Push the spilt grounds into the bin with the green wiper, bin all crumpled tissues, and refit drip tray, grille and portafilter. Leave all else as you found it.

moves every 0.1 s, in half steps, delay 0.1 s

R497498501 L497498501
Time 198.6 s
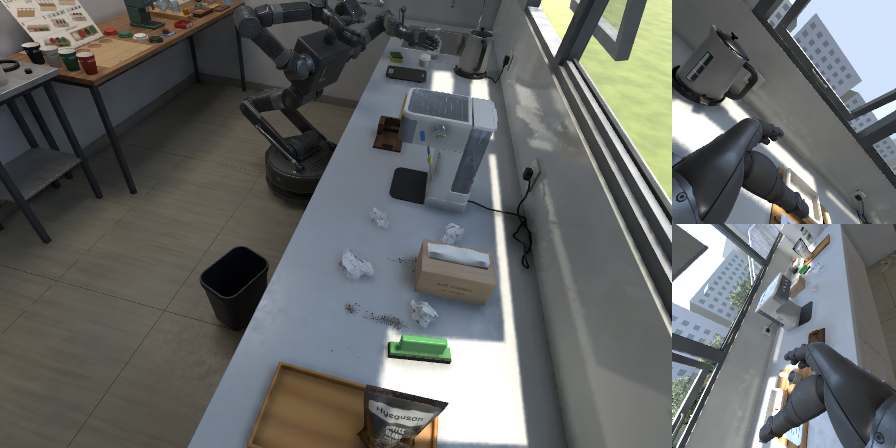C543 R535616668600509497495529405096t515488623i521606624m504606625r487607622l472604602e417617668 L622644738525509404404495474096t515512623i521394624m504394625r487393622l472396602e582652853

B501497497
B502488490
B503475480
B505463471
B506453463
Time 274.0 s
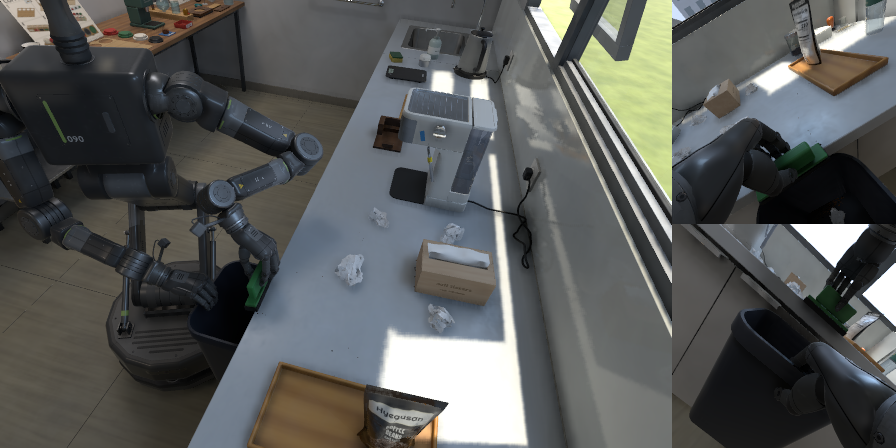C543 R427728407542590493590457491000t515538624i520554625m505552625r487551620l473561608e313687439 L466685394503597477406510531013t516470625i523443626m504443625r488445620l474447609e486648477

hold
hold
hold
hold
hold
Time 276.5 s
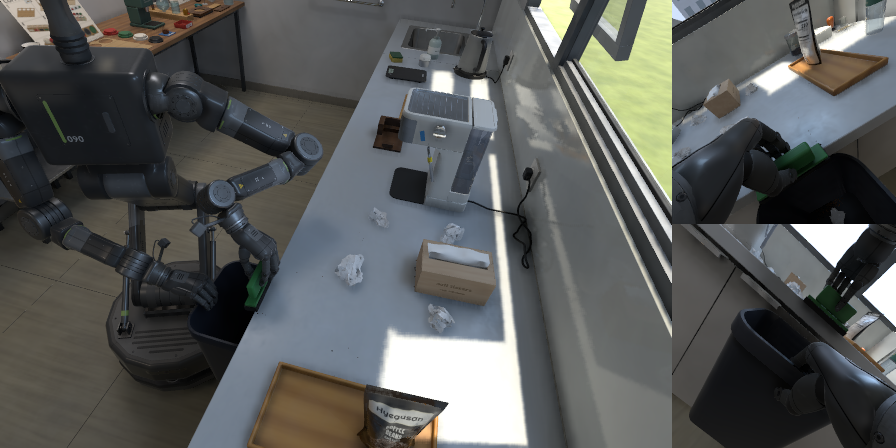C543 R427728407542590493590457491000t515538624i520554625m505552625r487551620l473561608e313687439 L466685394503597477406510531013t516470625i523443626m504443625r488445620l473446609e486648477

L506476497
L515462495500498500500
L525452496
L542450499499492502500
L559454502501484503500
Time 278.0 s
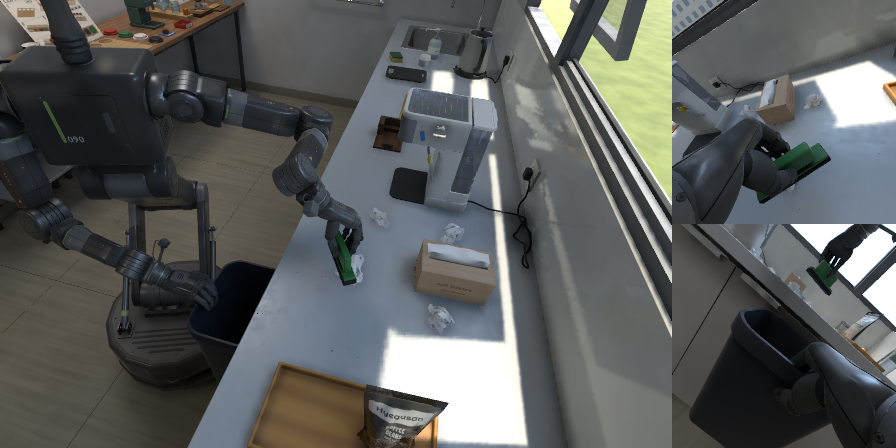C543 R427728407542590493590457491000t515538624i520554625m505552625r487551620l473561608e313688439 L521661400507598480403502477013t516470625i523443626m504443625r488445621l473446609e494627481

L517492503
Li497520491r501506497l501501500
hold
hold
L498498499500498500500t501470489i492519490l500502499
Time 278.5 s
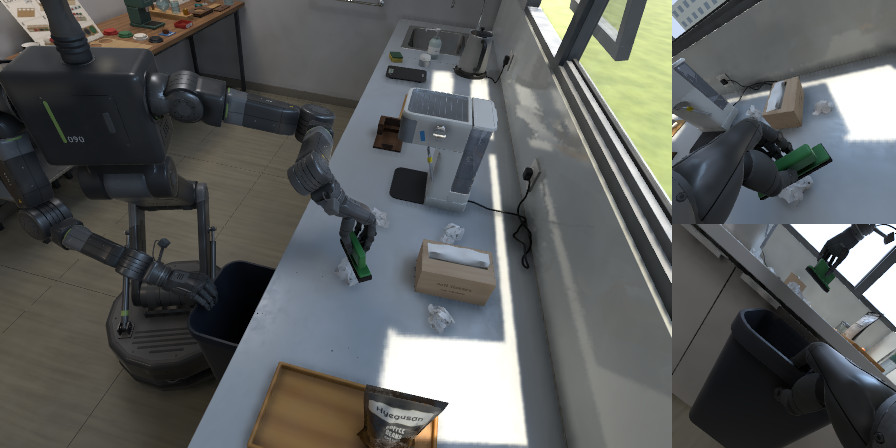C543 R427728407542590493590457491000t515538624i520554625m505552625r487551620l473561608e313688439 L525660400508598480404502473013t515473625i528447625m504443625r489445620l474445609e494626481

hold
L498496499500500500500t502469489i493518491
Li499515494l499500500
hold
hold
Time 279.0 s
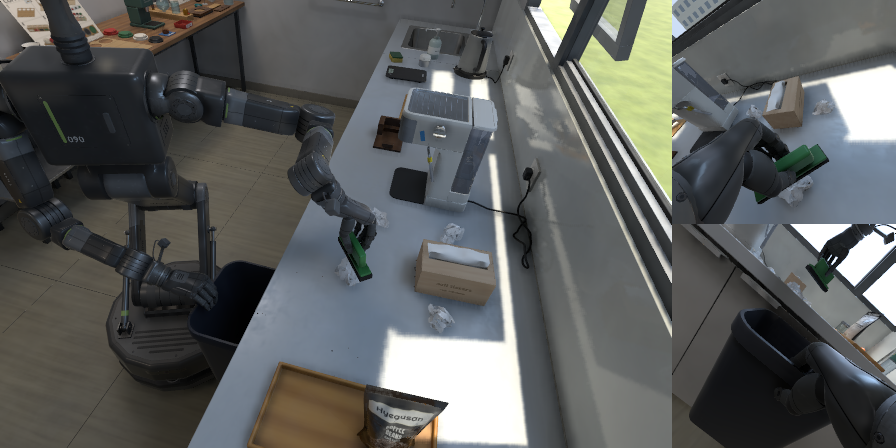C543 R427728407542590493590457491000t515538624i520554625m505552625r487551620l473561608e313688439 L525660400507598480404502472013t514471625i520444625m504443625r489446620l474447609e494626480

hold
hold
hold
hold
Lt504472489i501518492r500503498
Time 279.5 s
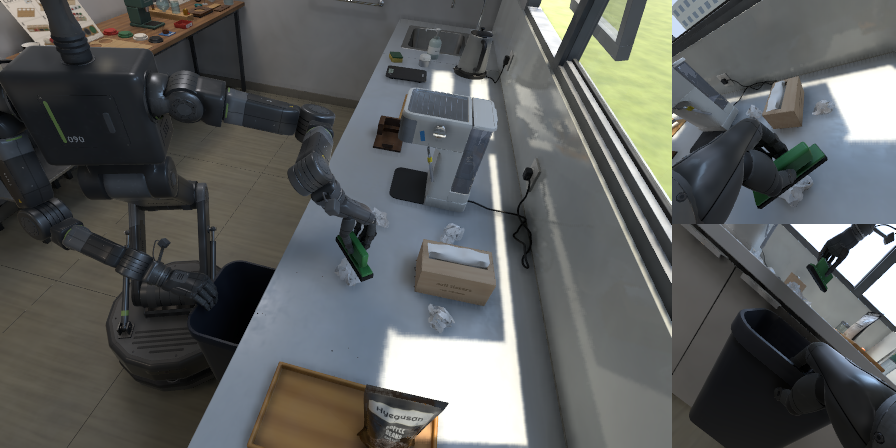C543 R427728407542590493590457491000t515538624i520554625m505552625r487551620l473561608e313688439 L525660400507598480404502472013t514470625i518442626m504443625r489447620l473447609e494626480

hold
hold
hold
Lt503474490r500502499
hold
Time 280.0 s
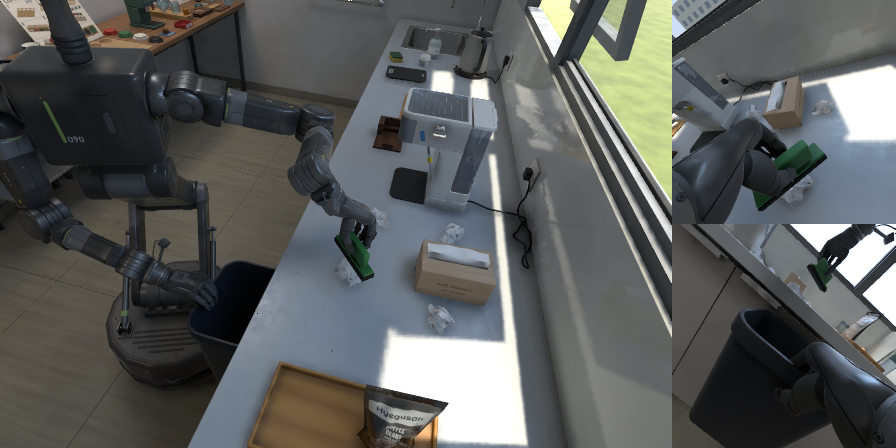C543 R427728407542590493590457491000t515538624i520554625m505552625r487551620l473561608e313688439 L525660400507598480404502472012t515469624i518441626m504442625r488447619l473447609e494626480

hold
hold
hold
Ri500484492
hold
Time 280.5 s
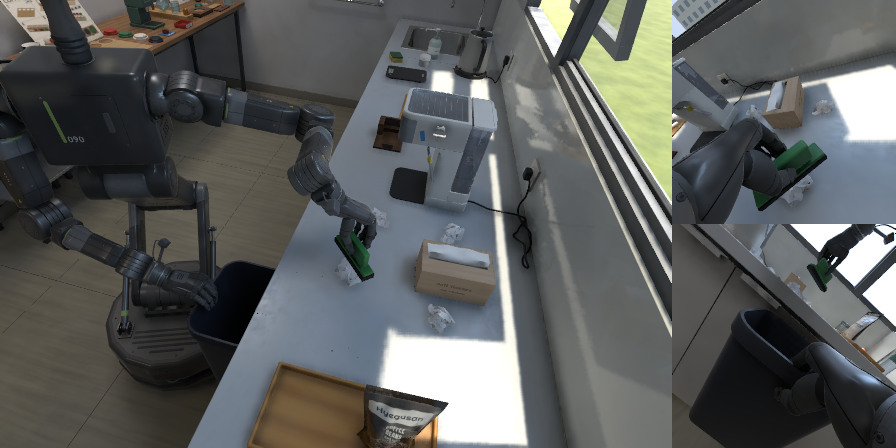C543 R427728407542590493590457491000t515538624i520554625m505552625r487551620l473561608e313688439 L525660400507598480404502472012t515469624i518441626m504442625r488446619l473447609e494626480

Ri499485493 Lt502474491i502520492
Ri497489496r502495497
hold
R498494499i498488495 Li499521491
Ri498486494
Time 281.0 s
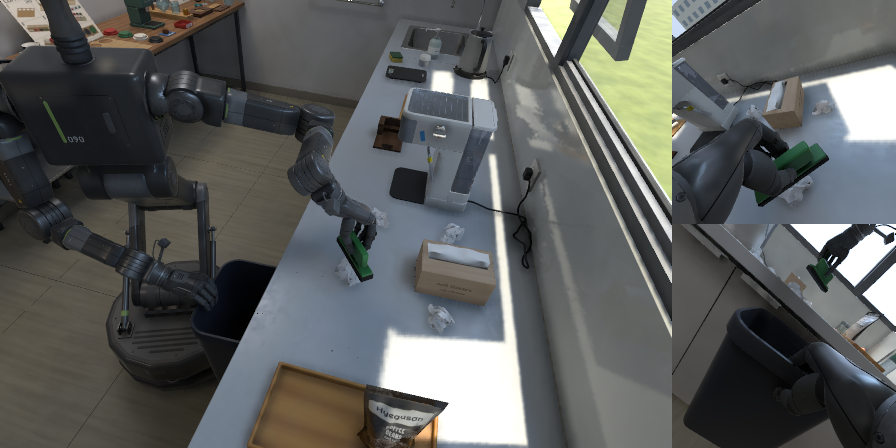C543 R427728407542590493590457491001t515538624i522555625m505553625r488552620l473561608e313687439 L525660400507598480404502472013t515470625i522442626m504442625r488445620l473447609e494626480

hold
hold
hold
hold
hold
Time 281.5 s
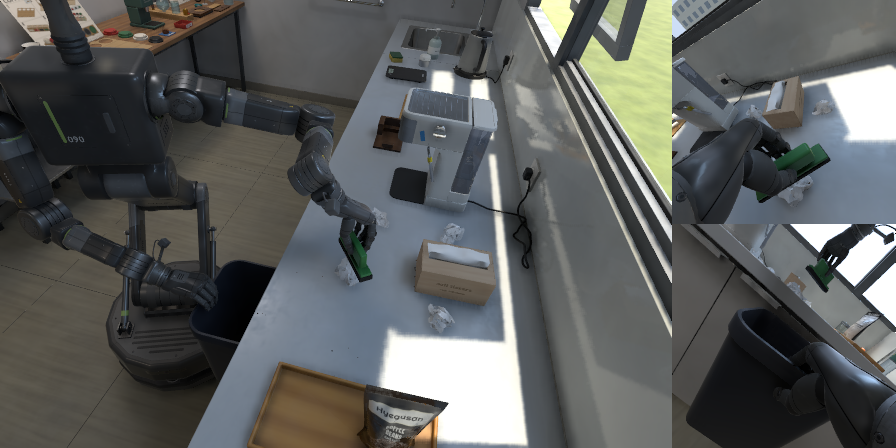C543 R427728407542590493590457491001t515538624i523554625m505552625r488552620l473561608e313688439 L525660400507598480404502472013t515471625i524443626m504443625r488445620l473446609e494626480

Lt503472490i496520491m500502500
hold
hold
hold
Rt505532485 L497498501500498500500
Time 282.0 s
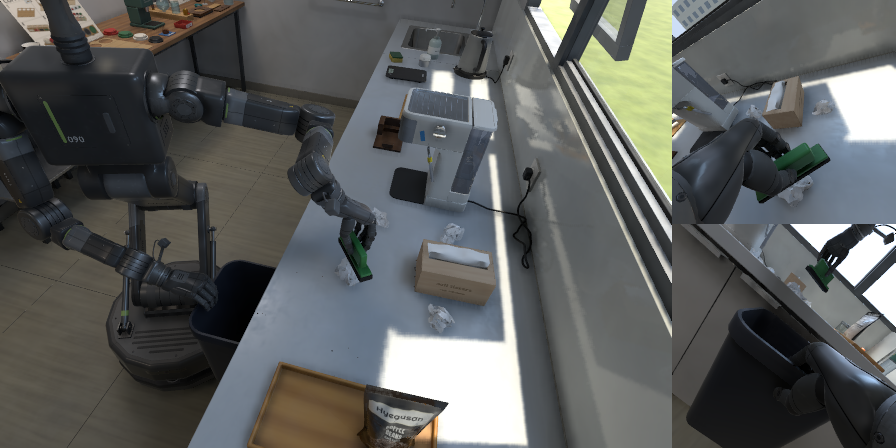C543 R427728407542590493590457491001t515538624i523554625m505552625r488552620l473561608e313687439 L525660400507598480404502472013t515471625i523443626m504443626r488445620l473446609e494626480

L506502506500490500500
L516508509500482500500
R498496496 L523512513500472500500
L528514516503466499500
R498494496 L528514516501464498500
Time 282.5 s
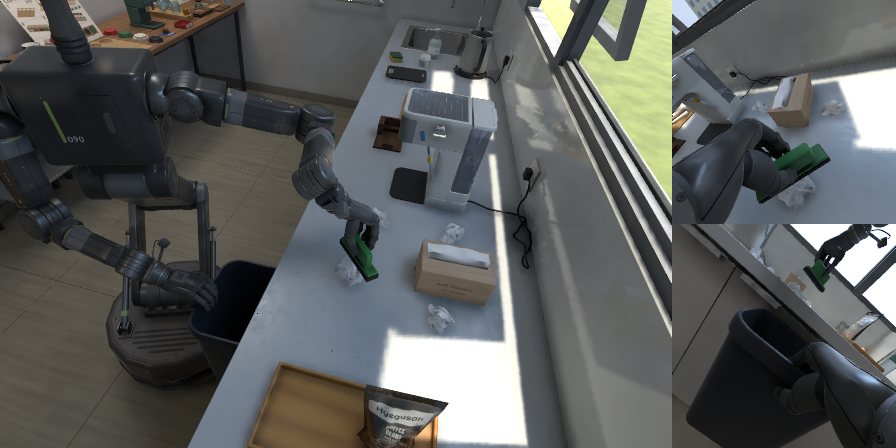C543 R427728406542590493590457491001t516538624i523554625m505552625r488552620l473561608e313687439 L529663403510598482410501456013t515471625i523443626m504443626r488445620l473446609e494625478

R498494496 L529516517500462500500
R497494494 L528518519500462500500
R495496493499498497500 L528516519501462498500t504472490m500502499r501503499l500501500
R497496494 L529516517503464499500
R497494494 L529516517500464500500
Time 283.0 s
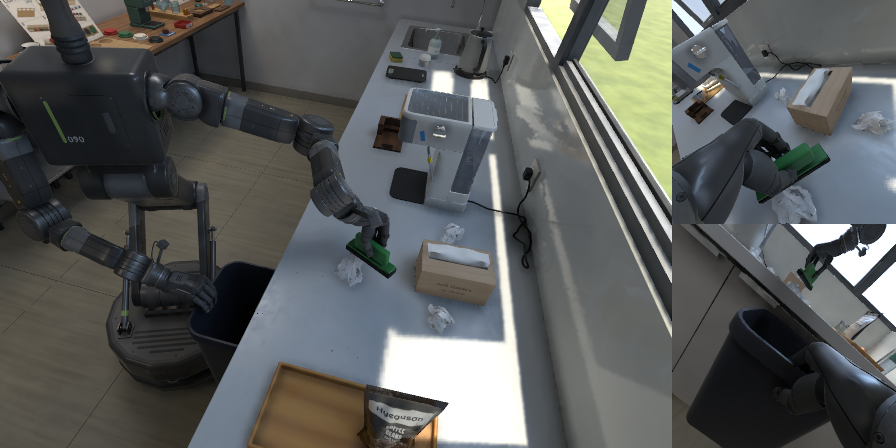C543 R426728405542590494590457491001t516538624i523555625m505552625r488552620l473561608e312687437 L538668408516598487431502428013t515471625i523443626m504443626r488445620l473446609e493632470

R497494494 L529516517500464500500
R495494493499498497500 L527516518501464498500
R495496493 L525524517501470498500
R497494494 L524532514501476498500
R497494494 L521538512500480500500
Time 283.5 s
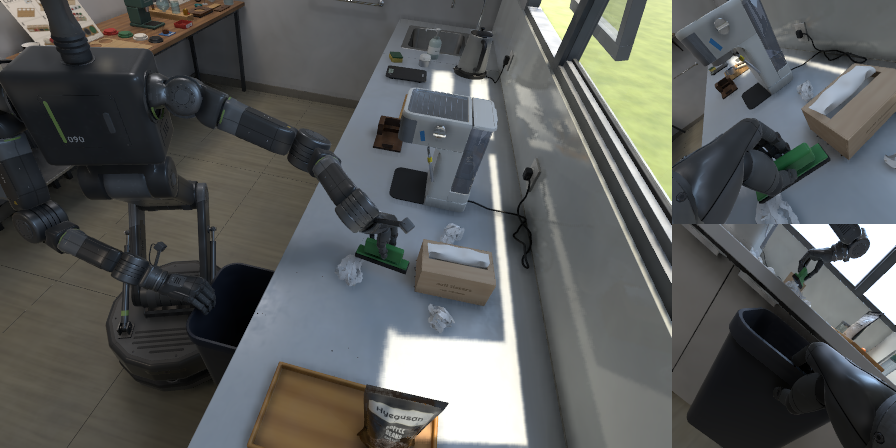C543 R426728403542591494590458492001t516538624i523554625m505552625r488552620l473561608e312686435 L547675413519598494457503410013t516471625i523443626m504443626r489445620l473446609e490637462

R498494492500498496500 L519538511500484500500
R498494492 L517528507500488500500
R497494494499498497500 L515514502
R497494494 L515504497501498498500
R495494493 L515498497t504472489r500502499l501501499
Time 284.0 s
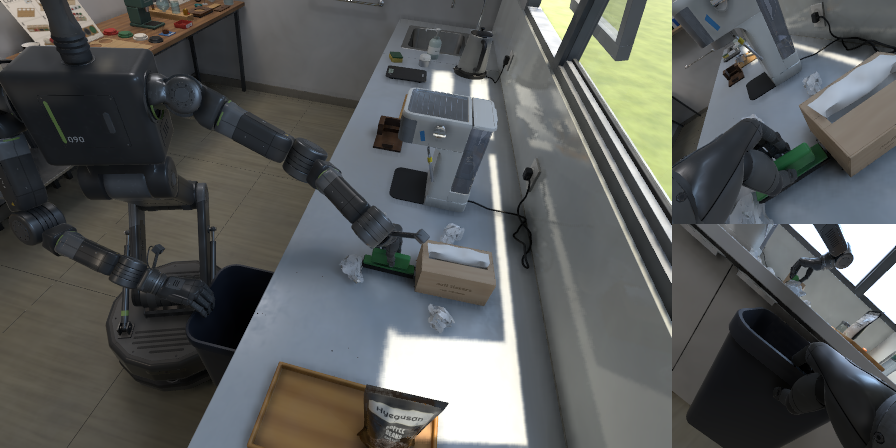C543 R426728401542591495590458493001t516538624i523555625m505552625r488552620l473561608e312686432 L552683414520598496468503405013t516471625i523443626m504443626r489445620l473446609e489639456

R497494494 L515496497
R497494494499498497500 L514496499498500499500
R497494494 L510496503
R497494494 L505496515
R497494494499498497500 L503496534
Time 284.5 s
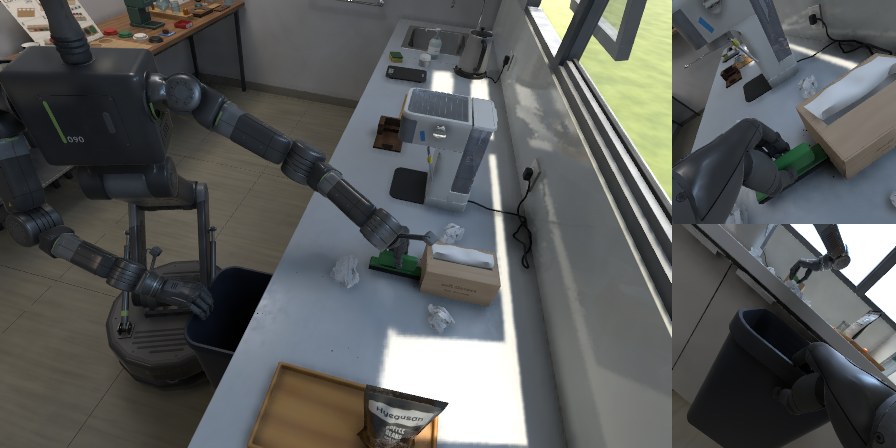C543 R425728399542591496591458494001t516538624i523555625m505552625r488552620l473561608e312685430 L556683414520598496468503405013t516470625i523443626m504443626r489445620l474447608e489638454

R497494494 L504494549
R496494495 L508496558e514484556
R496494495 L509496561e515476557
L510494563l499500500e513476558
R498496496499498497500 L511496562
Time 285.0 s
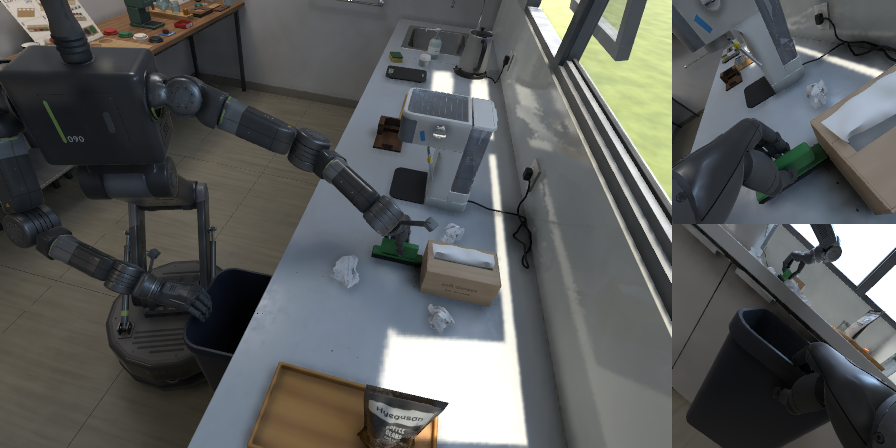C543 R425727397542591496591458495001t516538624i523555625m505552625r488552620l473561608e312684428 L559683428520598496468503405013t516470625i523443626m504443626r489445620l474447608e492634470

R498494496 L509498552
R498494496 L506502538
L501504522
R497494498 L499504509
L498502503
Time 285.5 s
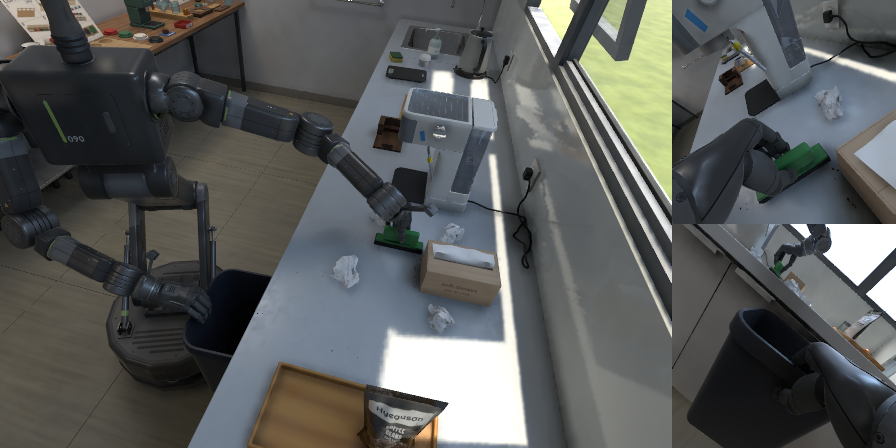C543 R425727396541591496591459496001t516538624i523555625m505552625r488552620l473561608e312684427 L561684439520598496468502405013t516470625i523443626m504443626r489444620l473446609e493631477

hold
hold
Ll501501500
hold
hold
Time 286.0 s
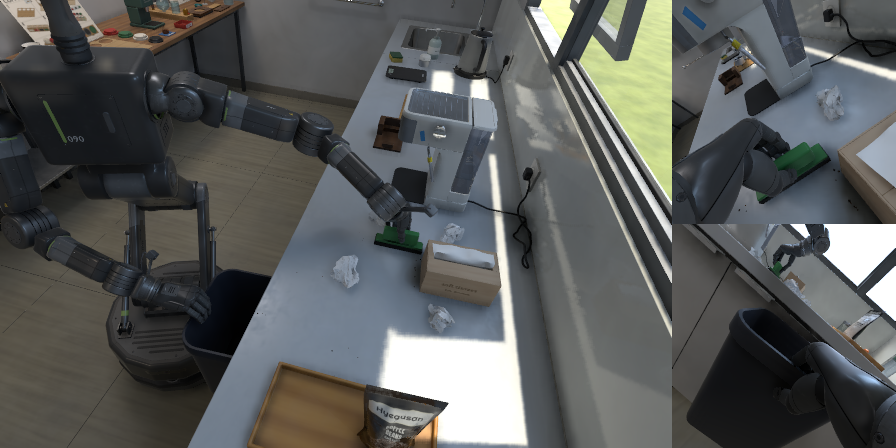C543 R424727396541591496591459496001t516538624i523555625m505552625r488552620l473561608e312684427 L561685439520598496468503405013t516470625i523443626m504443626r489444620l473446609e493631477

hold
hold
hold
hold
hold
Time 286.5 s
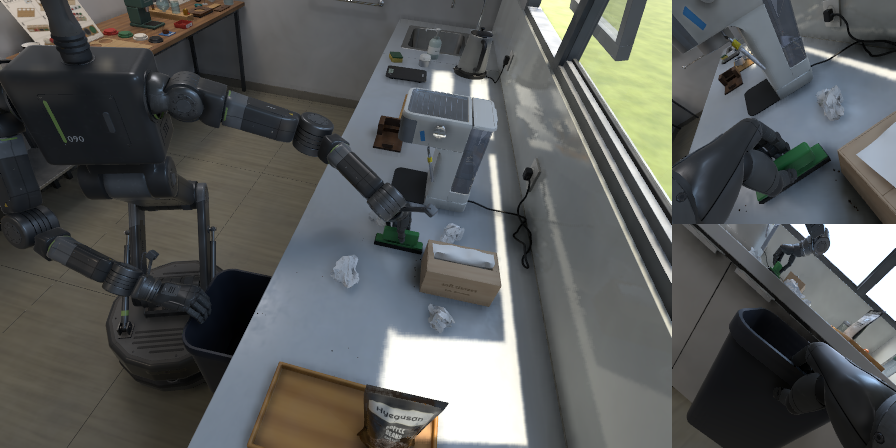C543 R424727396541591496591459496001t516538624i523555625m505552625r488552620l473561608e312684427 L561685439520598496468503405013t516470625i523443626m504443626r489444620l474446609e493631477

Lm501503499
hold
hold
hold
hold
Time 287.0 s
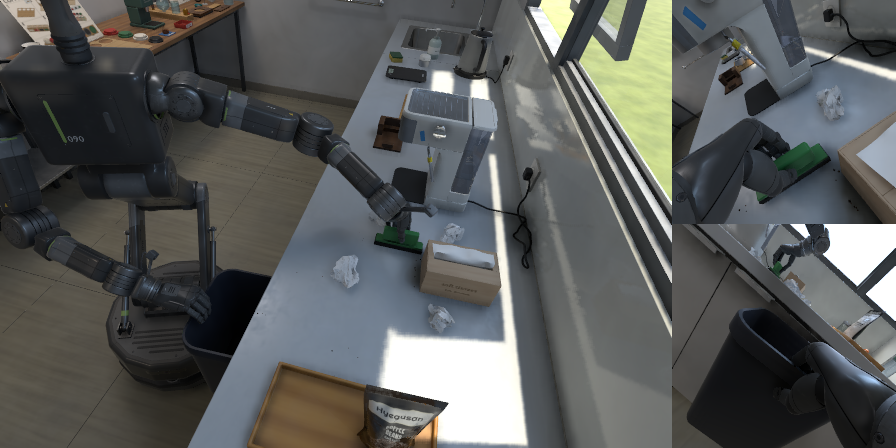C543 R425727396541591496591459496001t516538624i523555625m505552625r488552620l473561608e312684427 L561685439520598496468503405013t516470625i523443626m505443626r489444620l474446609e493631477

hold
hold
hold
hold
hold
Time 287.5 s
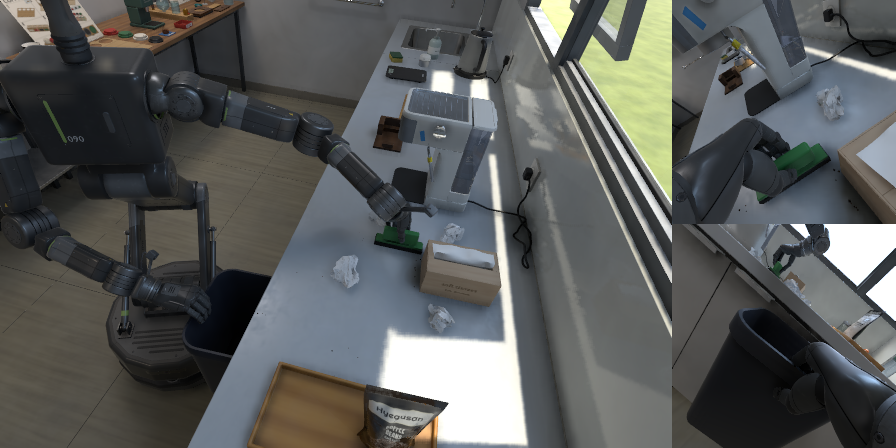C543 R425727396541591496591459496001t516538624i523555625m505552625r488552620l473561608e312684427 L561685439520598496468503405013t516470625i523443626m505443626r489444620l474446609e493631477

hold
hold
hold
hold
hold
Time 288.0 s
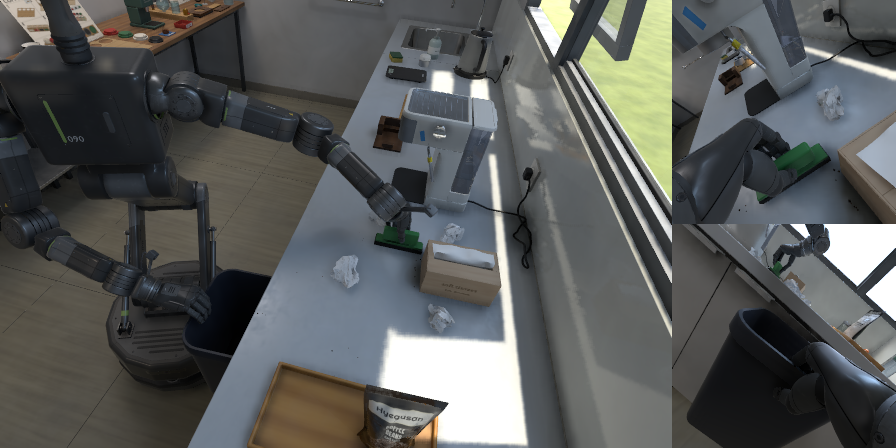C543 R425727396541591496591459496001t516538624i523555625m505552625r488552620l473561608e312684427 L561685439520598496468503405013t516470625i523443626m505443626r489444620l474446609e493631477

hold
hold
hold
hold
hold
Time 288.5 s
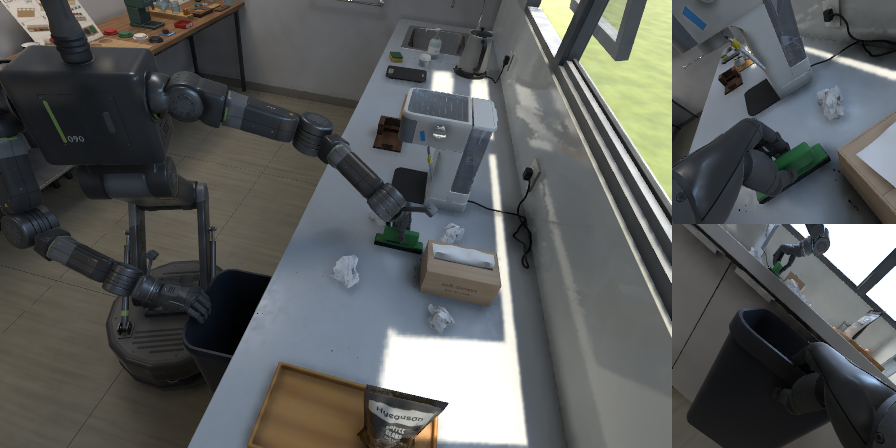C543 R424727396541591496591459496001t516538624i523555625m505552625r488552620l473561608e312684427 L561685439520598496468503405013t516470625i523443626m505443626r489444620l474446609e493631477

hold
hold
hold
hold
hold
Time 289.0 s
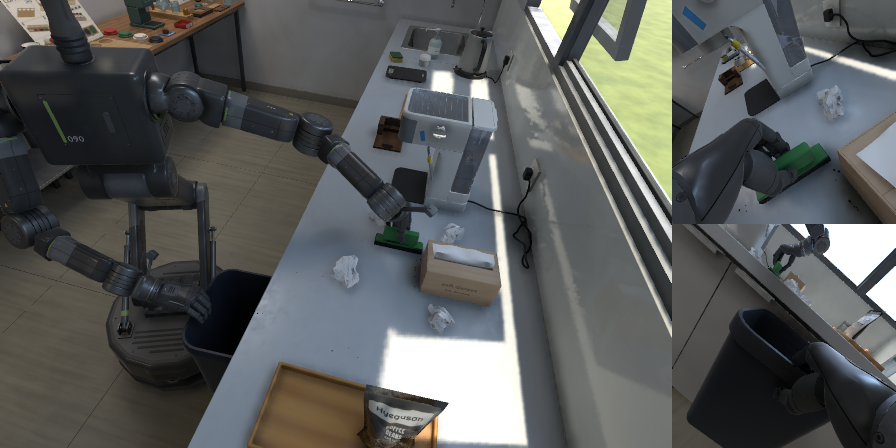C543 R424727396541591496591459496001t516538624i523555625m505552625r488552620l473561608e312684427 L561685439520598496468503405013t516470625i523443626m505443626r489444620l474446609e493631477

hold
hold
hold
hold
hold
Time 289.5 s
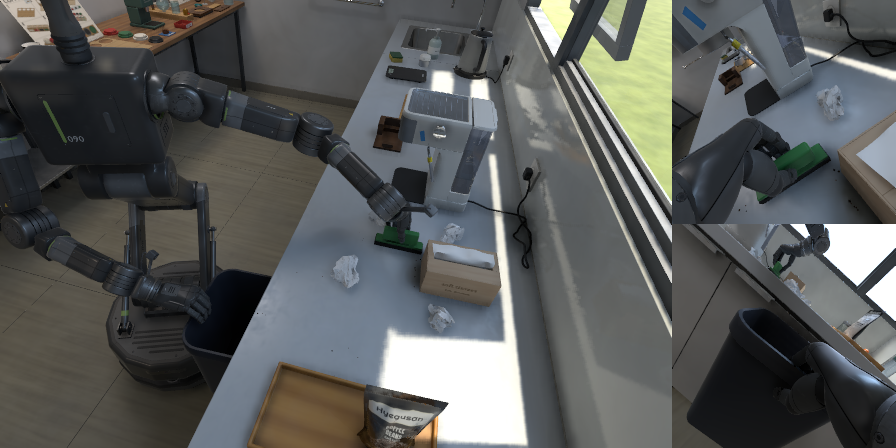C543 R424727396541591496591459496001t516538624i523555625m505552625r488552620l473561608e312684427 L561685439520598496468503405013t516470625i523443626m505443626r489444620l474446609e493631477

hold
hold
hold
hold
L496498502
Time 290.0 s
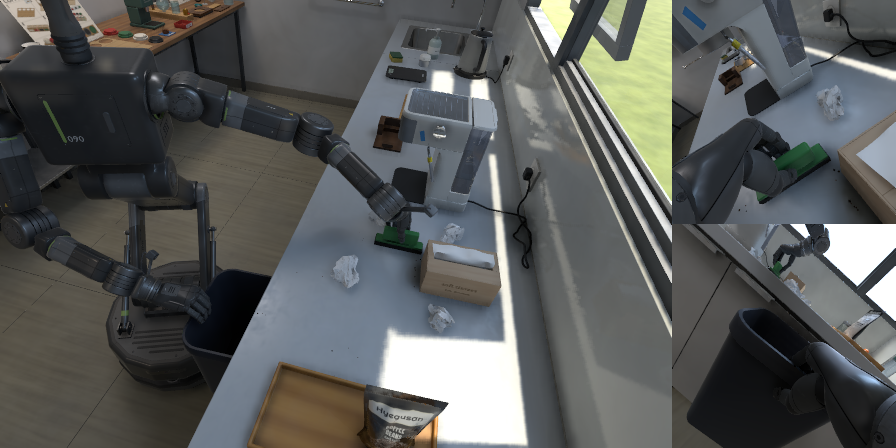C543 R425727396541591496591459496001t516538624i523555625m505552625r488552620l473561608e312684427 L561685439520598496468503405013t516470625i523443626m505443626r489444620l474446609e493631477

L496500500
L495500497
L494500490503502499500
L491500483505504499500
L488500472505504499500
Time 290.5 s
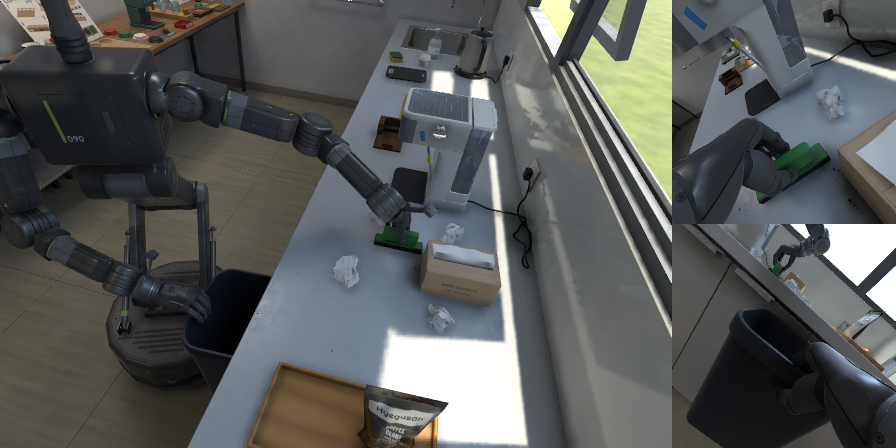C543 R424727396541591496591458496001t516538624i523555625m505552625r488552620l473561608e312684427 L561685438521598496467503406012t516470625i523443626m505443626r489444620l474446609e493631477

L486502464505504499500
L485502454504504498500
L483502449501504498500
L485502445
L484504444500502500500
